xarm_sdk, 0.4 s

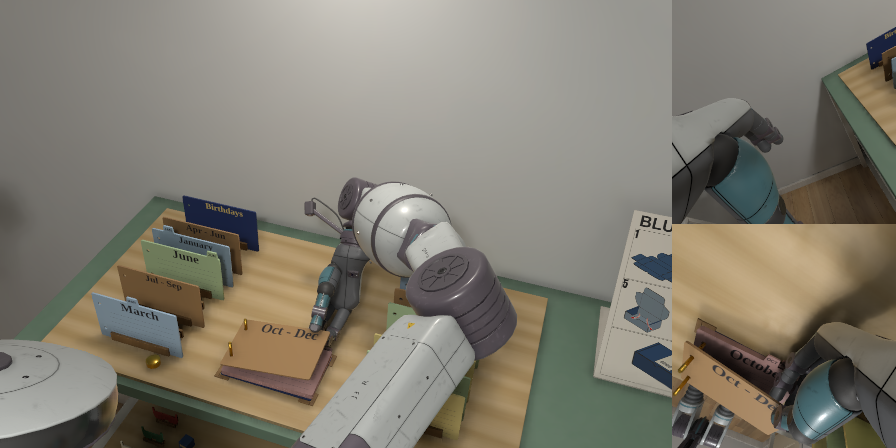R 684 -194 70, -98 16 -7, 6 -10 -99, 2, tips 22 45 153, 34 69 154, 9 67 154. L 632 493 242, 0 0 -100, -100 0 0, 119, tips 21 13 152, 30 -130 154, 6 -130 154. Base. Camera -190 -407 985, 78 16 -61, 21 -98 1
right.set_servo_cartesian([683.5, -194.4, 69.6, -94.2, 5.1, 80.5])
right.set_gripper_position(16)
right.move_thumb(21.6, 45.4, 152.6)
right.move_index(34.0, 69.1, 154.4)
right.move_middle(9.3, 67.0, 154.4)
left.set_servo_cartesian([632.3, 493.0, 242.1, 180.0, 0.0, -90.0])
left.set_gripper_position(850)
left.move_thumb(21.4, 13.5, 151.9)
left.move_index(29.9, -129.6, 153.6)
left.move_middle(5.8, -130.1, 154.5)
base.move(0.0, 0.0, 0.0)

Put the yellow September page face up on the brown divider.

right.set_servo_cartesian([677.1, -193.6, 61.5, -110.5, 2.2, 80.1])
right.set_gripper_position(111)
right.move_thumb(21.5, 40.9, 152.6)
right.move_index(34.0, 75.1, 154.4)
right.move_middle(9.3, 76.7, 154.4)
left.set_servo_cartesian([631.6, 493.0, 242.6, 180.0, 0.0, -90.0])
base.move(0.1, 0.0, 0.0)
